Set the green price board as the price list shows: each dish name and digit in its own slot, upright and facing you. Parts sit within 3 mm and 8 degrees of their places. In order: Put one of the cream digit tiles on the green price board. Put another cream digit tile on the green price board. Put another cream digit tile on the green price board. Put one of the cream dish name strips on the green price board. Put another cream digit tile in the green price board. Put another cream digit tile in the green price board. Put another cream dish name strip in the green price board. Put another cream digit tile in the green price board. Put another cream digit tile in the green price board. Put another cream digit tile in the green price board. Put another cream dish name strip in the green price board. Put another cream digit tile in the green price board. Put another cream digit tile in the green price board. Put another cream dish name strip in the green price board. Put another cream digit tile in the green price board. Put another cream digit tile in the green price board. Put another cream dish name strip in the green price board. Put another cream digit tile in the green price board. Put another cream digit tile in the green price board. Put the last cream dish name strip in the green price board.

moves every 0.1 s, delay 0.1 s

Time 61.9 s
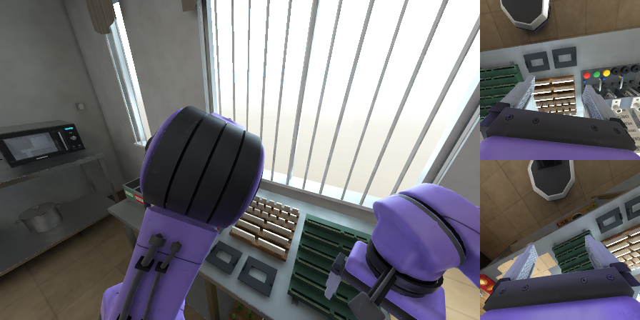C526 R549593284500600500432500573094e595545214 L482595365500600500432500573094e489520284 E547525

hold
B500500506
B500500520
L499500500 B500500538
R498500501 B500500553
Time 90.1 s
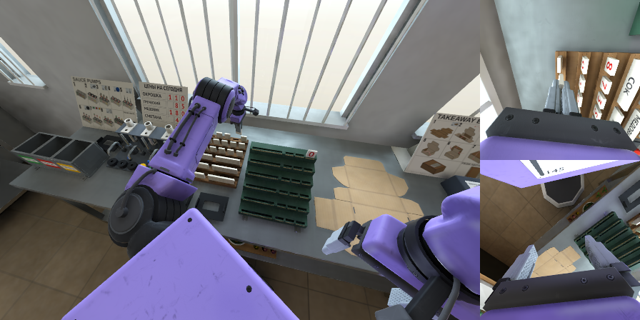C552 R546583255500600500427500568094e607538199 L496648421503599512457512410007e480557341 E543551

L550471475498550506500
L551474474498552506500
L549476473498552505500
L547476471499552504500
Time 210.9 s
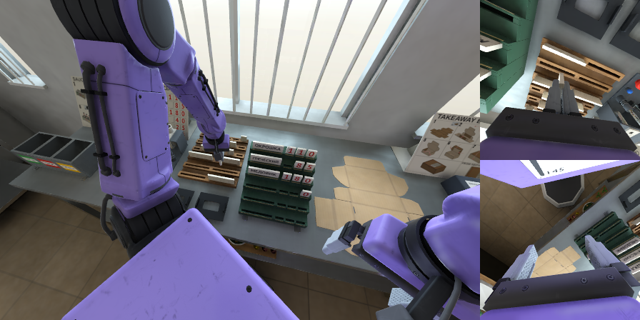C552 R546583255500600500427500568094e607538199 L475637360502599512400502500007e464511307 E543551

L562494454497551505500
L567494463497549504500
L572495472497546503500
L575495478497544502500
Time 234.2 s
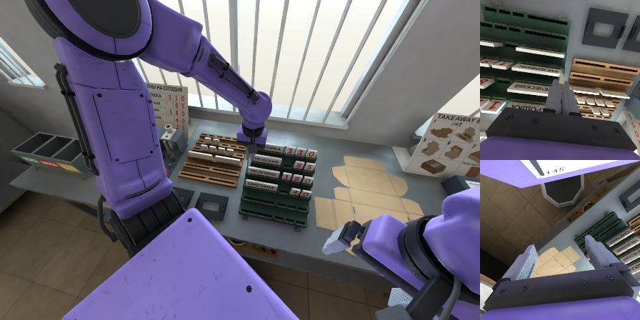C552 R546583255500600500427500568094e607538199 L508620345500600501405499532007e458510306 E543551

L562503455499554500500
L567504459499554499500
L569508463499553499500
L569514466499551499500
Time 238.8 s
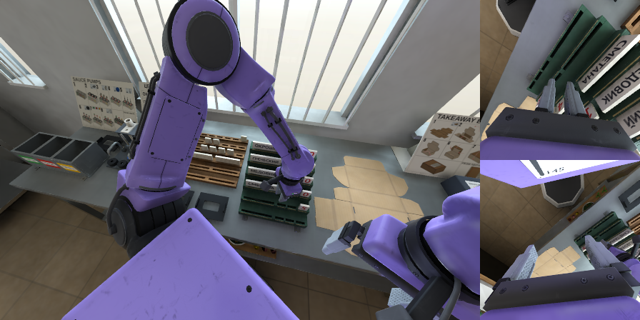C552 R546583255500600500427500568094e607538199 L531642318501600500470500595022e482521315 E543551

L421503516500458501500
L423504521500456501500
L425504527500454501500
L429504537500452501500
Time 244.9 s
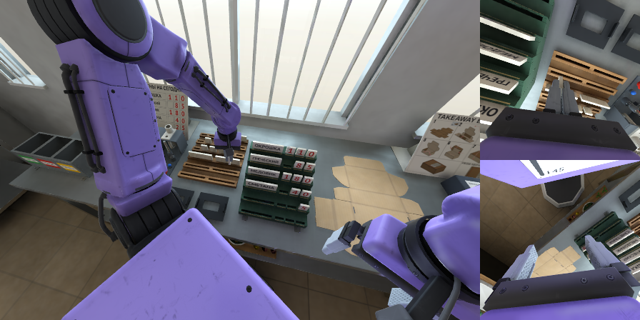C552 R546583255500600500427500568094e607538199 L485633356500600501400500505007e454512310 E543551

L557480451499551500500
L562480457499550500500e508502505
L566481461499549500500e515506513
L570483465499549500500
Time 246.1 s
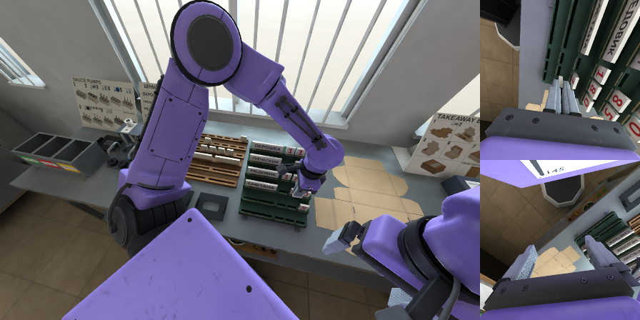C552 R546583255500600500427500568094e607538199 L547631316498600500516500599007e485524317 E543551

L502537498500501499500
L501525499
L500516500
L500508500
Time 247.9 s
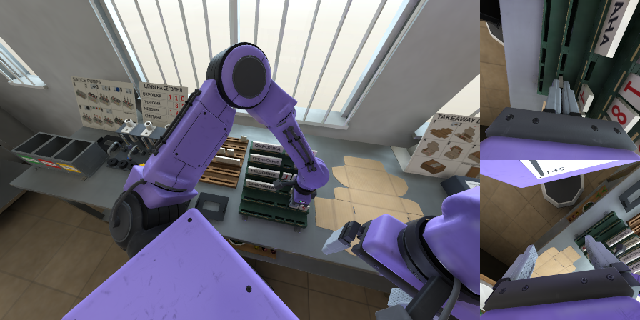C552 R546583255500600500427500568094e607538199 L549653316500600500521500598007e495534320 E543551

hold
hold
hold
L499500500
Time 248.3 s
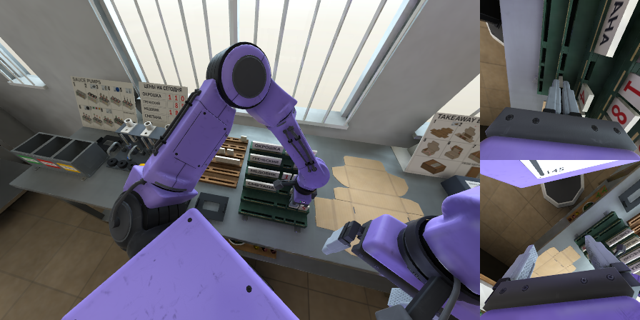C552 R546583255500600500427500568094e607538199 L549653315500600500521500598007e495534319 E543551

L499499500
L500497500
L500496500
hold
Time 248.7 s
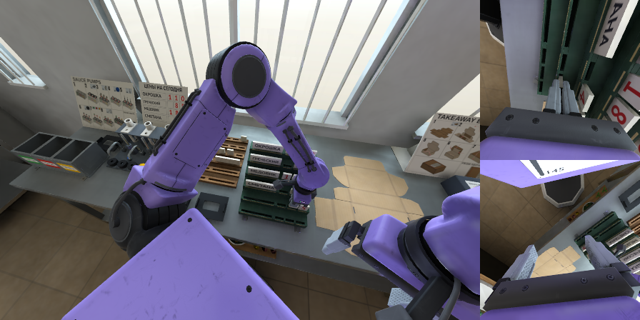C552 R546583255500600500427500568094e607538199 L549653316500600500521500598007e495534319 E543551

L500498500
hold
hold
hold
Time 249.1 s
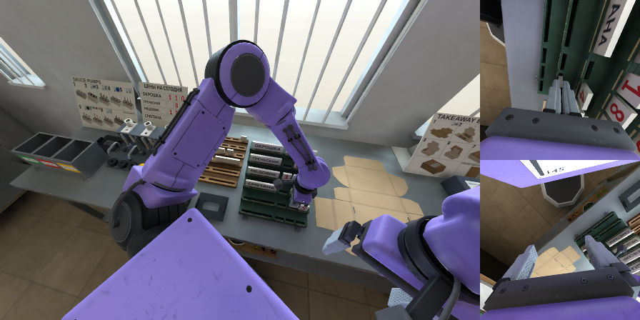C552 R546583255500600500427500568094e607538199 L549652316500600500521500598007e495533319 E543551

hold
L499502500
L499505501
L499507501
L500507501
L500500500
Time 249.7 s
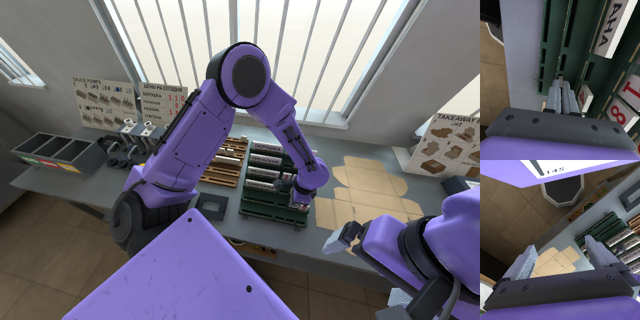C552 R546583255500600500427500568094e607538199 L549653316500600500521500598007e495534319 E543551

hold
hold
hold
hold
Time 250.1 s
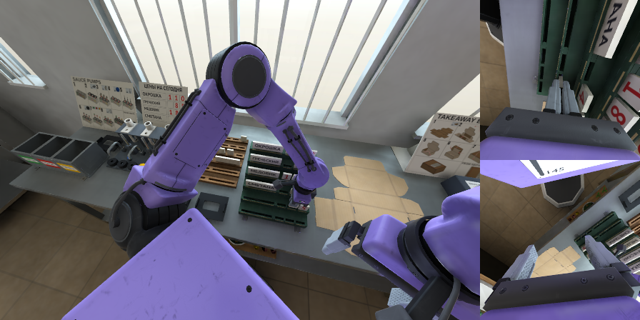C552 R546583255500600500427500568094e607538199 L549653316500600500521500598007e495534319 E543551

hold
L500498500
L500496500
L500496500
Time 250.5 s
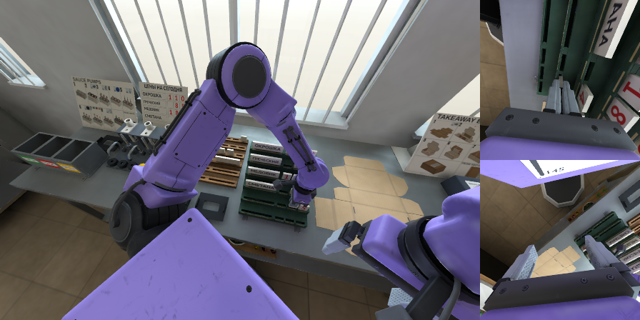C552 R546583255500600500427500568094e607538199 L549653316500600500521500598007e495534319 E543551

hold
hold
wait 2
L500501500
L499503500
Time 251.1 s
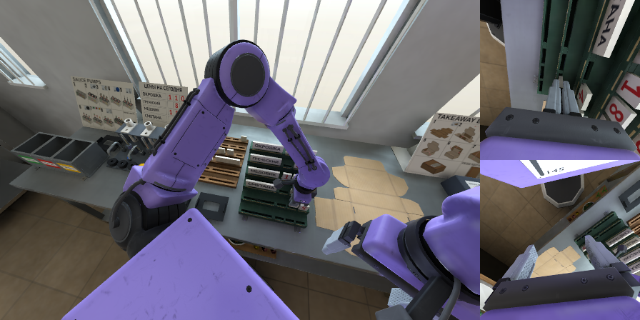C552 R546583255500600500427500568094e607538199 L549652316500600500521500598007e494533319 E543551

L499505499
L499506499
L500506500
L500500500
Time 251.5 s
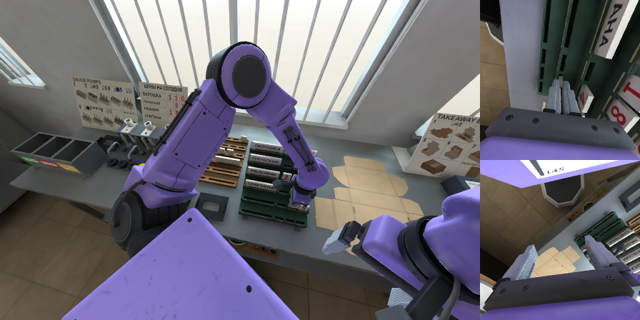C552 R546583255500600500427500568094e607538199 L549653316500600500521500598007e495533319 E543551

hold
hold
hold
hold
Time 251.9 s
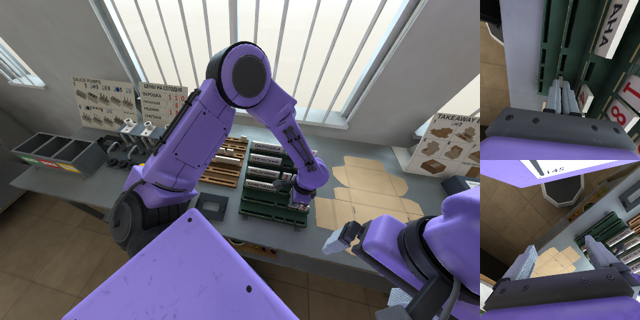C552 R546583255500600500427500568094e607538199 L549653316500600500521500598007e495533319 E543551

hold
L499498500
L499495500
L499495500
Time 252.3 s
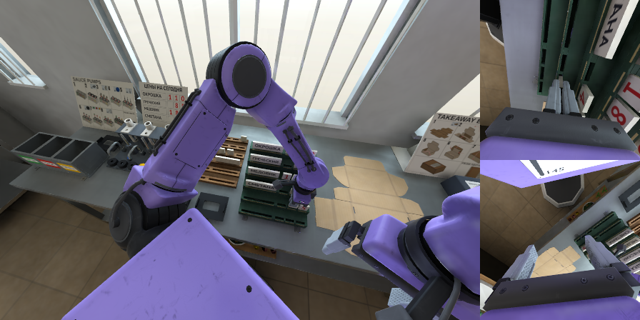C552 R546583255500600500427500568094e607538199 L549653316500600500521500598007e495533319 E543551

L498496500
hold
hold
L499500500
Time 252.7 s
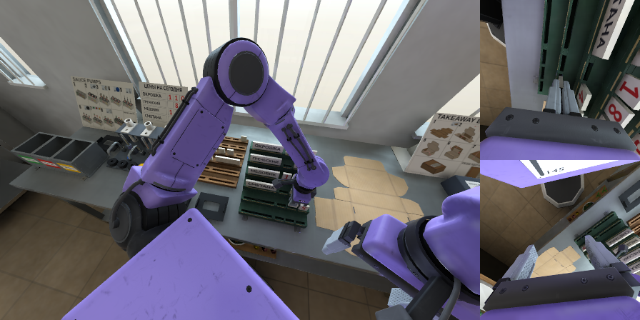C552 R546583255500600500427500568094e607538199 L548651316500600500521500598007e494532319 E543551

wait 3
L500501500
L500503500
L500506500
L500507500
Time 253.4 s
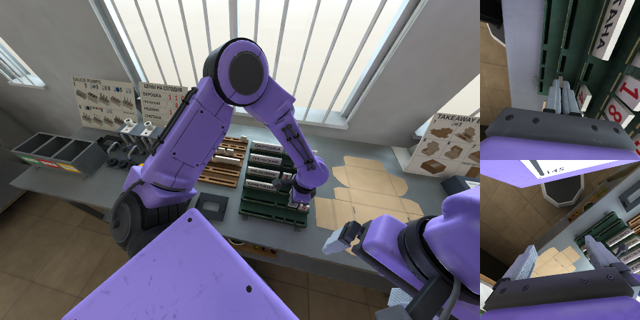C552 R546583255500600500427500568094e607538199 L548651316500600500521500598007e494532319 E543551

L500507500
L500506500500500499500
L499506500
L499506500
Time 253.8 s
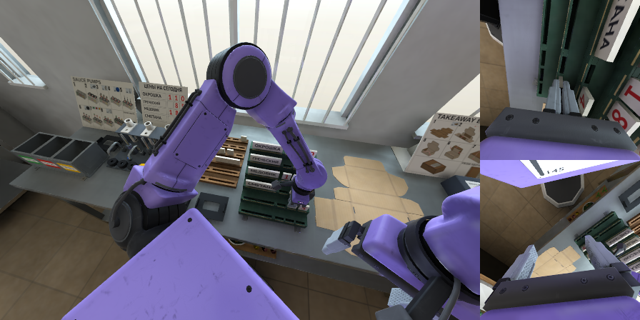C552 R546583255500600500427500568094e607538199 L548654316500600500521500598007e495534319 E543551

L499506500
hold
L500502500
hold
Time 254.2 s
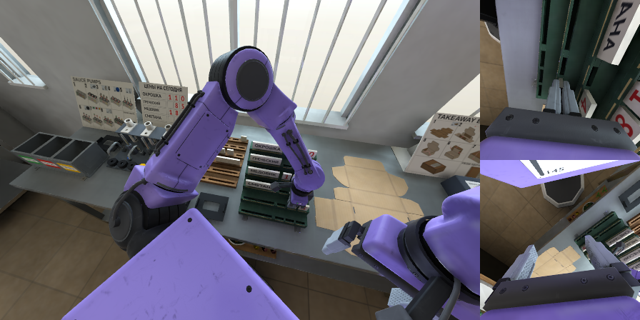C552 R546583255500600500427500568094e607538199 L548656316501600500521500598007e496535319 E543551

hold
L500500500500500500515
hold
hold
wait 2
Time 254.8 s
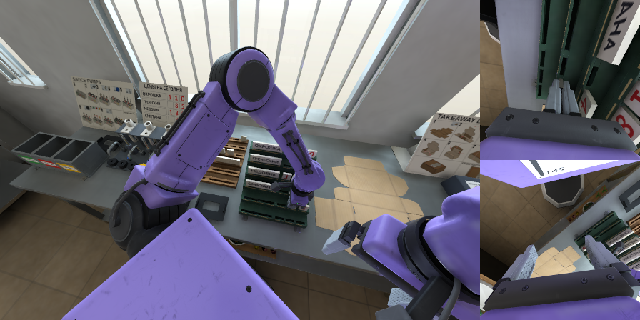C552 R546583255500600500427500568094e607538199 L548656316500600500521500598012e496535319 E543551

hold
L500498500
L499493500
L499485500
L497473501500498500500
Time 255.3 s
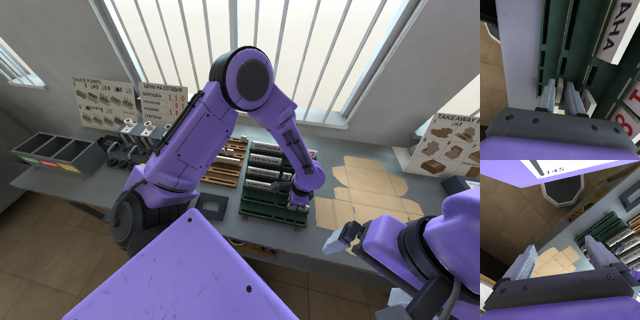C552 R546583255500600500427500568094e607538199 L548656316500600500521500598022e496534319 E543551

L492463503499494500500
L480458508500485500500
L465461514500474501500
L449472521500462501500e455470491
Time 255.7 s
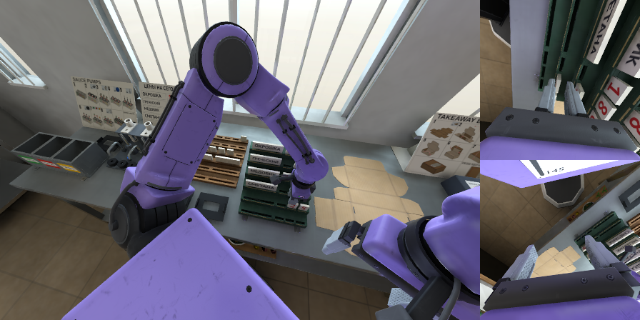C552 R546583255500600500427500568094e607538199 L545643317501600500513500599022e487526318 E543551

L437484526499453501500
L431495529499448500500
L430501530499446501500
L431504532500446501500
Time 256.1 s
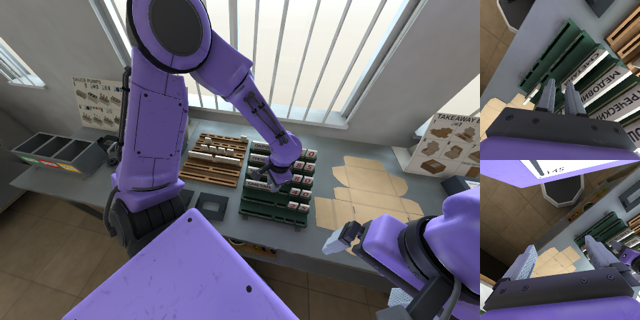C552 R546583255500600500427500568094e607538199 L524636326501600500459501591022e471516314 E543551

L432505535500446501500
L434505538500446501500
L435505541500445501500
L438505545500445501500
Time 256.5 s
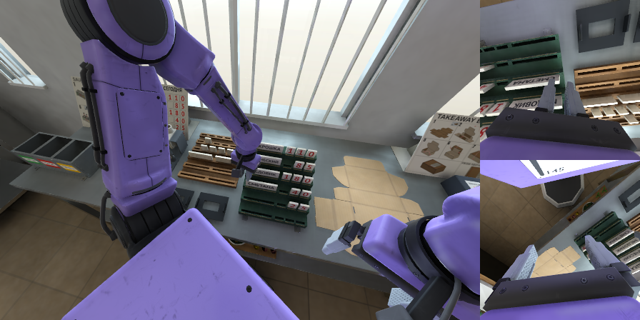C552 R546583255500600500427500568094e607538199 L498637338501600499410501544022e461512311 E543551

L440505548500445501500e487506511
L442505550500446502500e489509516
L443505552500446502500
L445506555500446502500
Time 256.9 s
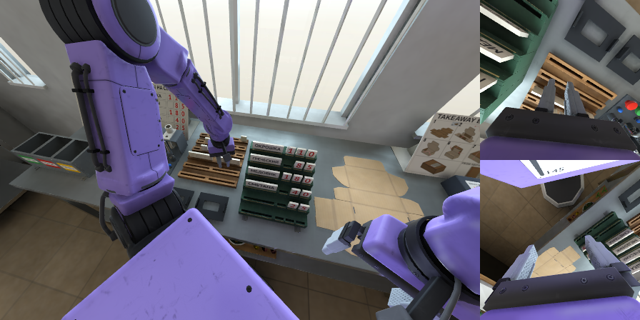C552 R546583255500600500427500568094e607538199 L476639355501600499403501476022e455514314 E543551

L447507556501447501500
L451510553501450501500
L456513549501455501500
L463519541500462501500
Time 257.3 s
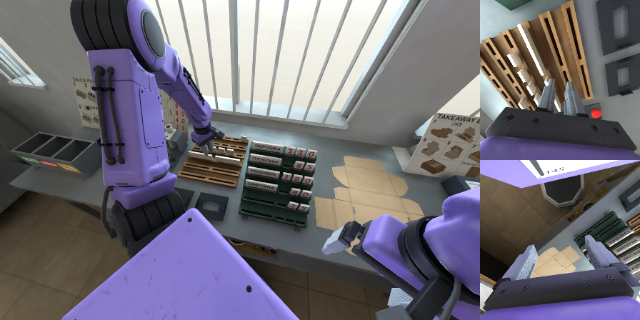C552 R546583255500600500427500568094e607538199 L457642375501600499439500420022e453521323 E543551

L471525532501470501500
L481529521501481501500
L489529512501490501500
L495523505501496501500
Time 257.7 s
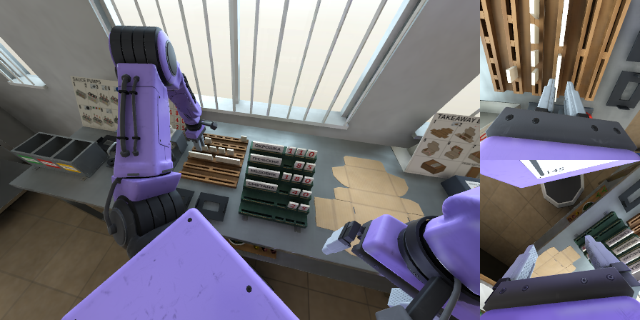C552 R546583255500600500427500568094e607538198 L446650387501600499476499403022e453532333 E543551

L498515501
L500507500
L500503500
hold
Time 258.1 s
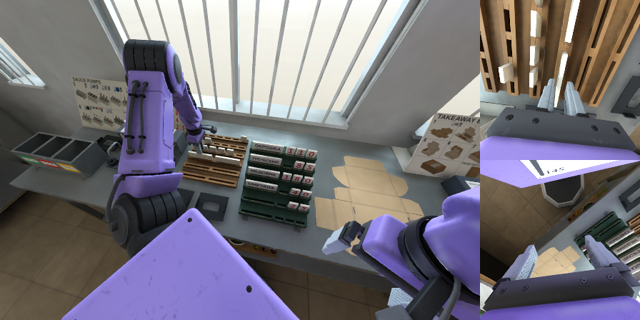C552 R546583255500600500427500568094e607538199 L445657388500600499479500402022e453536336 E543551

hold
hold
L500505500
L500510500
L500518500
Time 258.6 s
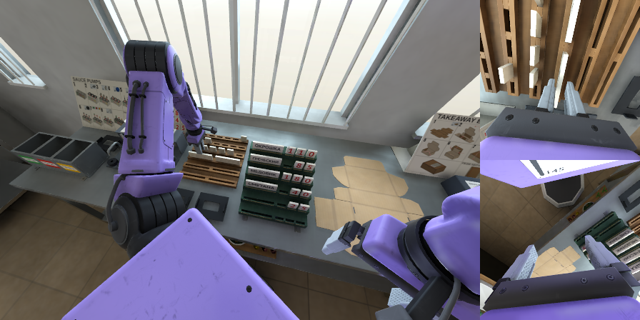C552 R546583255500600500427500568094e607538199 L445658389500600500479500402022e453537337 E543551

L500522500500499500500
L499520500
L500513500
L500506500
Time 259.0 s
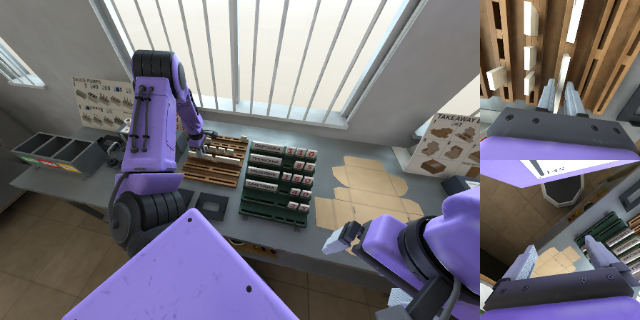C552 R546583255500600500427500568094e607538199 L445665388500600500480500402022e453542340 E543551

hold
hold
L500500500500500500478
hold
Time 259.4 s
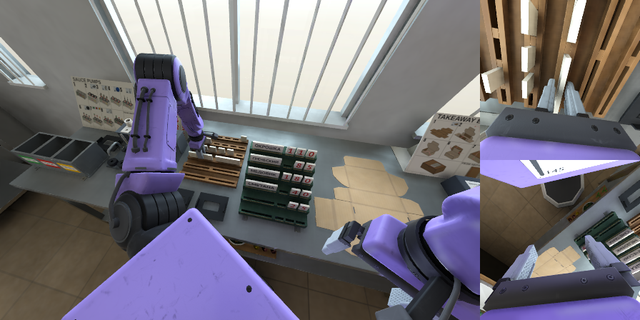C552 R546583255500600500427500568094e607538199 L445666389500600500480500402022e452543340 E543551

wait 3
L500500500
hold
hold
L500494500
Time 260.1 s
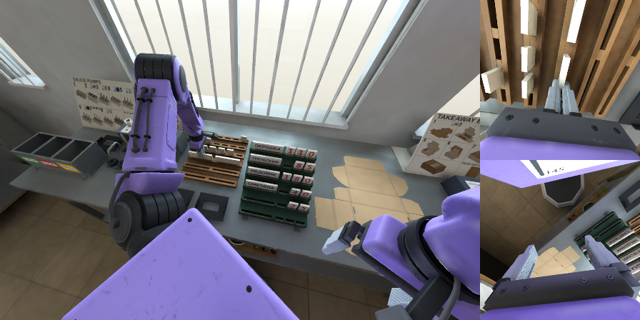C552 R546583255500600500427500568094e607538199 L445666389500600500480500402007e452543340 E543551

L500487500
L500473500e497481489
L501460500500501500500
L503444499500502500500
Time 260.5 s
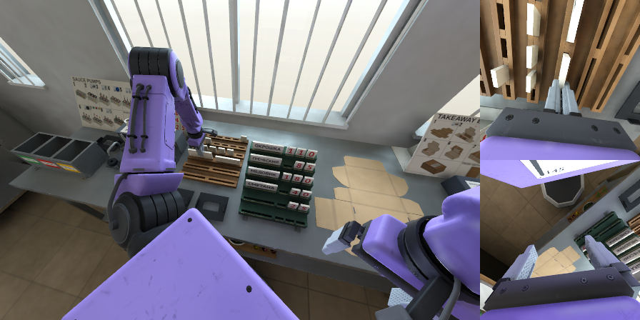C552 R546583255500600500427500568094e607538198 L445660388500600500480500402007e452540338 E543551

L505433499500504500500
L510425498499508500500
L517424497499513500500
L527427495499521500500
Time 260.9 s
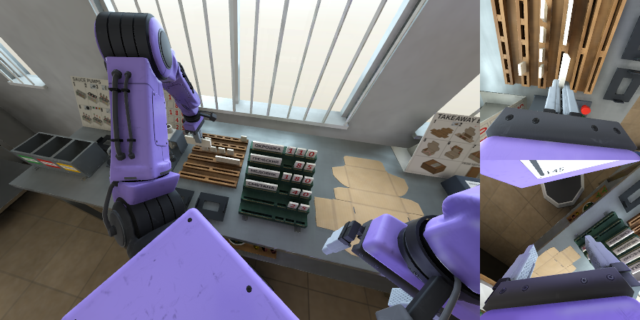C552 R546583255500600500427500568094e607538199 L447635388501600501473501404007e453525328 E543551

L537435493499530500500
L549451491499540500500
L558467490499547500500e501489484
L563483487500551500500e500494492
